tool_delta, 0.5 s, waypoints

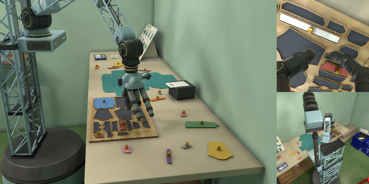R -31 525 1165, 0 100 -1, 48 -1 -88, 30, tips 0 -28 176, 30 124 158, 0 25 178, -30 125 157. Base. Camera 582, 0 36 93, 100 0 0

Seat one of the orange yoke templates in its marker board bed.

R667392499501500502500t500500500i500501499m500501500r500500500 B500500500
